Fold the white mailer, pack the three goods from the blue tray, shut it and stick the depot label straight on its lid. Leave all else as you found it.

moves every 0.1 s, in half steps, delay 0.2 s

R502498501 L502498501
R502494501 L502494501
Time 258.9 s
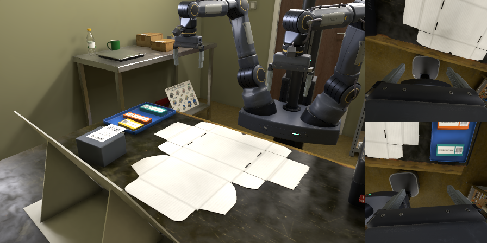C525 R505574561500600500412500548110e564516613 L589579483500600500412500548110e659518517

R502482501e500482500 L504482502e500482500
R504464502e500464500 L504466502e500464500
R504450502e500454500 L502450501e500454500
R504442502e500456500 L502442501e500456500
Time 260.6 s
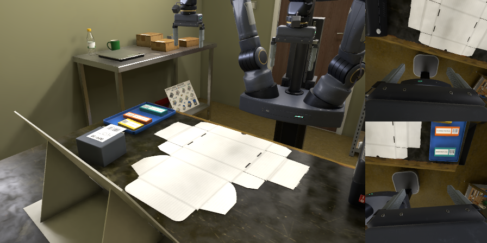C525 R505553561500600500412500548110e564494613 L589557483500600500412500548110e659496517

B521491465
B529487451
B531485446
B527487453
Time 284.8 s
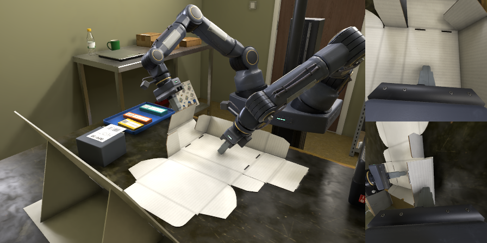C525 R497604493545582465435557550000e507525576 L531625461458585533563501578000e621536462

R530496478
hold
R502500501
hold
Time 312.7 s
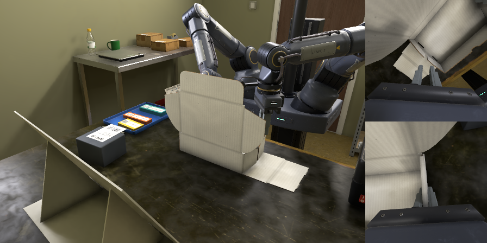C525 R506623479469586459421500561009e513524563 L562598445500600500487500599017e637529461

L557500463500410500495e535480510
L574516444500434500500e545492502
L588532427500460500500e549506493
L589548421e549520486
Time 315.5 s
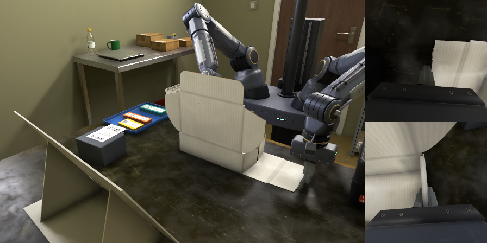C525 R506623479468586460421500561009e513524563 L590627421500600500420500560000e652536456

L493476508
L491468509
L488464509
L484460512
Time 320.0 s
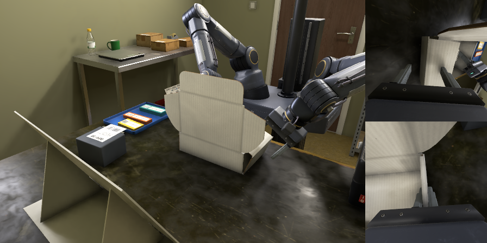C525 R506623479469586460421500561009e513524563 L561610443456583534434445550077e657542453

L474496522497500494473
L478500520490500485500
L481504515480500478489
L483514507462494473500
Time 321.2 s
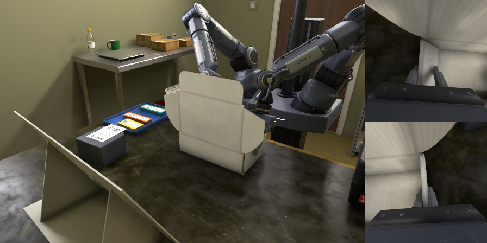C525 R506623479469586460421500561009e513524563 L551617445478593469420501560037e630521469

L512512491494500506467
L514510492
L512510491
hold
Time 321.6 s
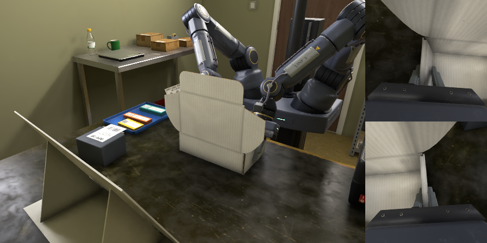C525 R506623479469586459421500561009e513524563 L551621443466584458421499561025e629518472

hold
L501516498
L501520498
L501526498
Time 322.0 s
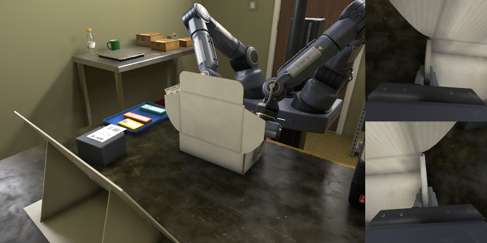C525 R506623479469586459421500561009e513524563 L553620442467584457420499560009e630518471

L500532500501500498508
L500534500
R498510499496502503511 L503534499503500499510
L503532499503500499509
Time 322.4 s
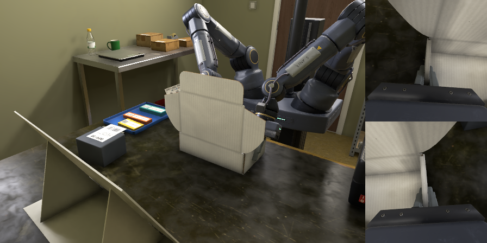C525 R506623479469586459421500561009e513524563 L553621442468584457420500561009e629518471

hold
L498514495
hold
hold
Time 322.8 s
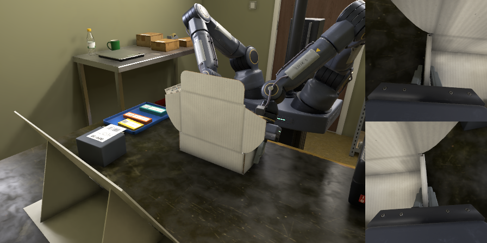C525 R506623479468586459421500561016e513524563 L553623442468585458421500561019e629519471

R496512500498500504504 L497512494497498501505
R495512502502498508500 L499512493493498496500
R491514504506498515504 L500514491489500492510
R488516505508498518500 L503514490487500486500
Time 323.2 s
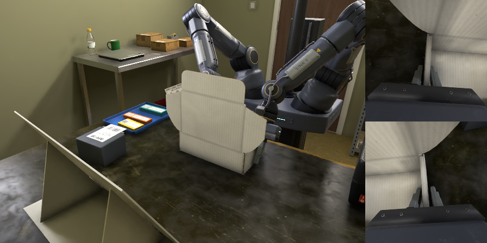C525 R506623479469586459421500561024e513524563 L553623442469586459421500561018e629519471

R488516505508500518500 L504516489485498485500
R489516503504500514500
hold
L497516494496498500500
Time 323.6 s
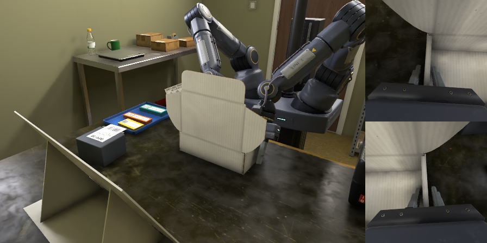C525 R505623480462585465420489559028e515524560 L555623442476585453421511561028e625519472

hold
hold
hold
R502486508496502500500e496494516 L501488503498498504500
R510456515493502496500 L507460513501498507500
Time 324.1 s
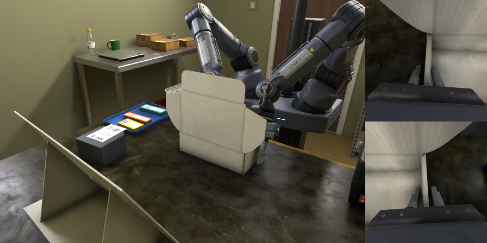C525 R505623480460585465420487559028e515524559 L555623441477585452422513561028e625520472

R523424521488502493500 L514430528503498511500
R532410529487502491521 L519416540506502515503
R523412529493512492500 L522412535508512515500
R504428525502526496539 L522418519506526515506
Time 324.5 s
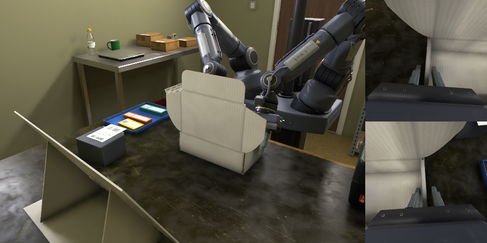C525 R506616482463585463421492560028e516519566 L556616444474585454421509560028e630515475

R484446534506540497500 L522424501501538514500
R465462547506548497500 L521432491498548512500
R453476561506550494500 L518436485496550511500
R445488575503552490500 L517434482496552511500e595526481
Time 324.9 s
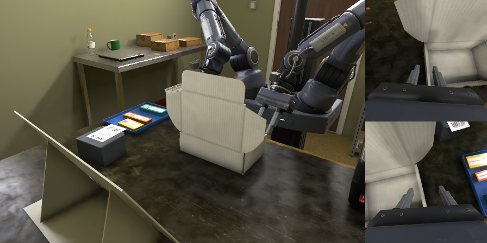C525 R507599490460587470435496576067e522510575 L561597448456582464434498575034e649506481

R442498585500552488500 L517436482496552511505e592544468
R437500595498556487500 L516434479495558513500e588564455
R427500608497562485500 L513426475496564516500e579586438
R424502611498564483500 L507428467497566519500e553606424
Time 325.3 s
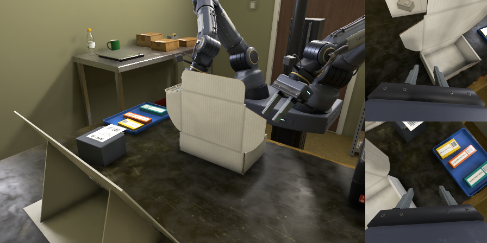C525 R496597506458590487467498595067e523507581 L564584444439577482467496594039e668510479

R423502613496566482500 L501432457498566520504
R424502611496564482500e495504543 L489442449501566519500
R428500607497562485500e492506536 L480450448501564519500
R441506588498552487500 L477464454500556516500
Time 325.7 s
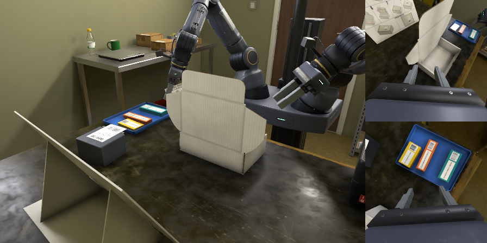C525 R480597529467594502514502599067e524505592 L566569436428568512514497599043e679529465

R456512569499540490500 L481474460502546513500
R465518556499530493500 L482478465501538510500
R469520549499526493500 L482480470502534508503
R476544535498520495500 L487486482502522505500
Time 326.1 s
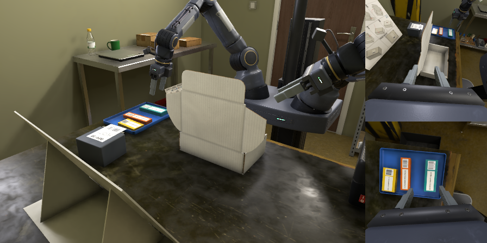C525 R470598545477597510544501590067e523507598 L562562427430561538546498589043e662545453

R487572520499512497500
R500560509
R503522504 L503500504498500499500
R502502501
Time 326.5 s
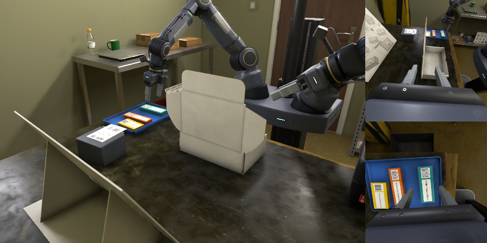C525 R465610552483598512557500582067e518510597 L559559422435557550561500580046e646548451

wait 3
L502500501
hold
R502508501
R500532500
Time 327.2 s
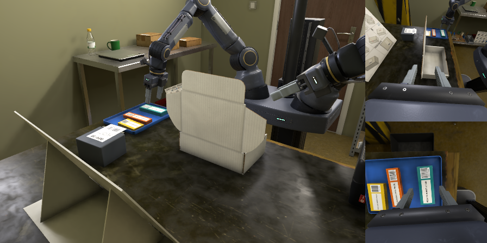C525 R465611552483598512557500582067e517511597 L559559422435557550561500580046e646548451

R498550499
R498550499
R500538500e479522493
R504528502
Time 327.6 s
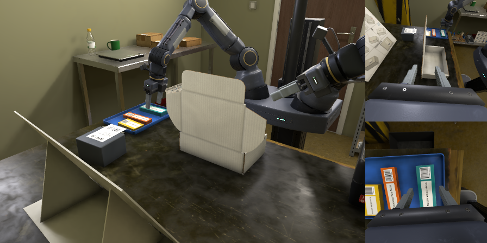C525 R464619552483598512557500582067e514514595 L559559422435557550561500580046e646548451

R503518504500500500477
hold
hold
R500498500
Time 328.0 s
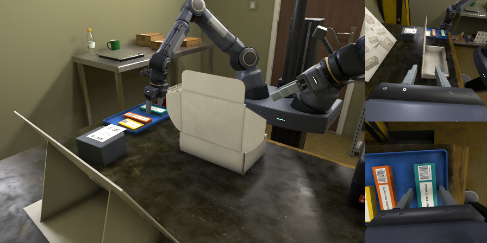C525 R465624552483598512557500582067e511517594 L559559422435557550561500580046e646548451

hold
hold
R502494501500500500492
R502482501
R501462503
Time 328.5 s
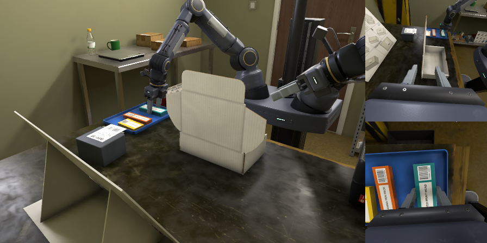C525 R465624552483598512557500582049e511517594 L559559422435557550561500580046e646548451

R501434503
R504414497500498500500
R507406490500494500500
R516414475500482500500
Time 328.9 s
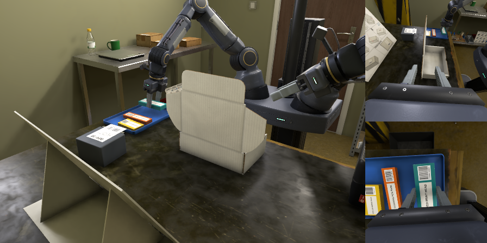C525 R464614552483598512557500582049e514514595 L559559422435557550561500580046e646548451

R534432446500462500500
R552456421500442500500
R563476400500430500500e496504482
R566492395500426500500e485512474
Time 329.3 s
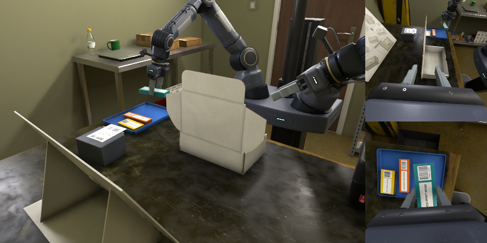C525 R468600546481598509545500589049e521508597 L559559422435557550561500580046e646548451

R566498390500422500500e479518463
R567500389498422499500
R568500391498424499500
R570498392500428500500
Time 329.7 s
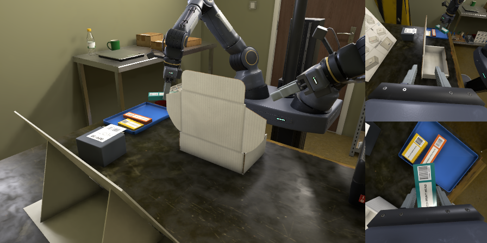C525 R482597521479598498486499599049e519509592 L559559422435557550561500580046e646548451

R576498398500436500500
R581500405500452500500e490528435
R589502412497468501500e499524431
R595502417498480499500e509520425
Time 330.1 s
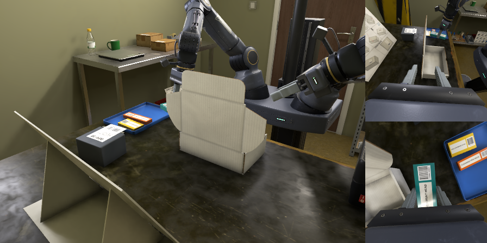C525 R497597498483598488441499581049e516514581 L559559422435557550561500580046e646548451

R599502419500486500500e518520421
R601502419500488500500e524522415
R599502419500488500500e530524416
R597502423497488501500e536526417
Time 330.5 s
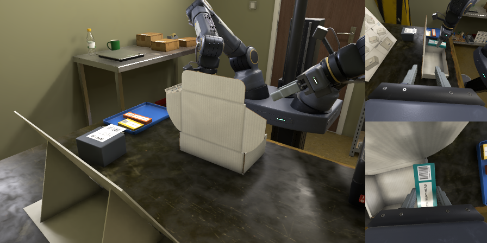C525 R517598480485598486429499571049e517518566 L559559422435557550561500580046e646548451

R598504421498486499500
R593510425498488499500
R574526440500490500500
R551536461499494502500 L500498504
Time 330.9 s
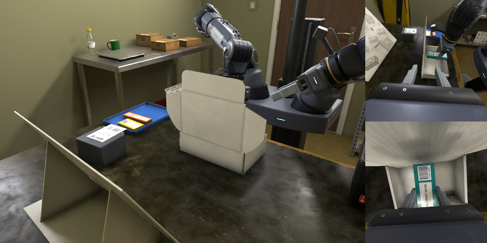C525 R537599462487598485423500564049e524523548 L559559422435557550561500580046e646548451

R526524482
hold
hold
hold
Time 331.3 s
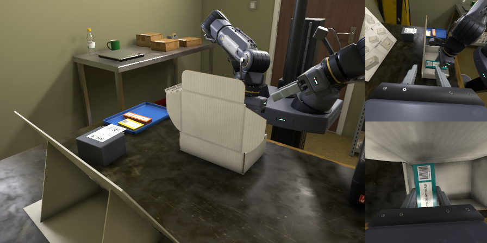C525 R546604455486598484421499561049e531529537 L559559422435557550561500580046e646548451

hold
hold
R498498504
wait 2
R500498504
hold
R500500504
R497526501
R495560497
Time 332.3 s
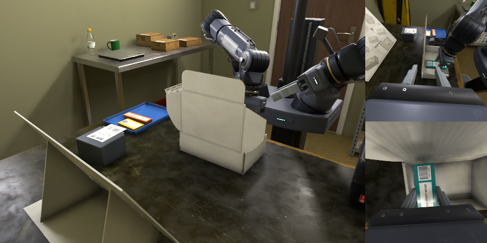C525 R546604455487598484421499561049e531528538 L559559422435557550561500580046e646548451

R496578495e489542478
R497568496498500499500
R498552499
R497538501
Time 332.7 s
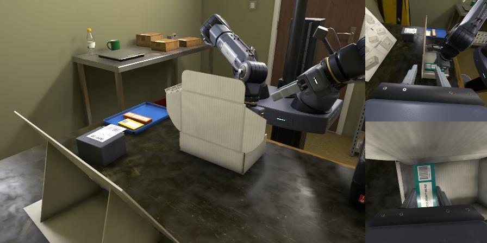C525 R545613454487598484421499561049e530533535 L559559422435557550561500580046e646548451

R499524502
R500514504500500500510
R501506503500500500506
hold
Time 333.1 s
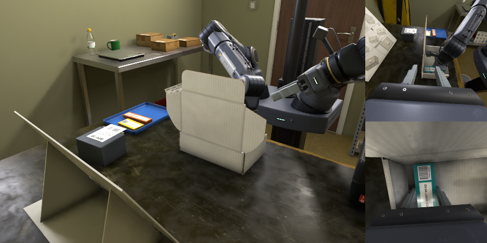C525 R545624453487598484421500561049e529537533 L559559422435557550561500580046e646548451

hold
hold
R500482504
R500462504
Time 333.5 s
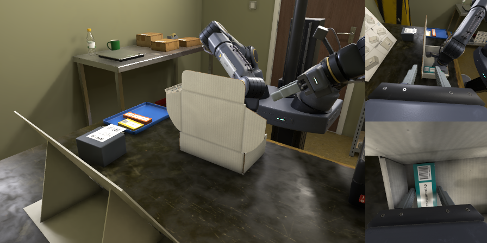C525 R545625453487598484421500561059e529538532 L559559422435557550561500580046e646548451

R501436503
R499416502
R497406505e503470520
R492404511e498470524
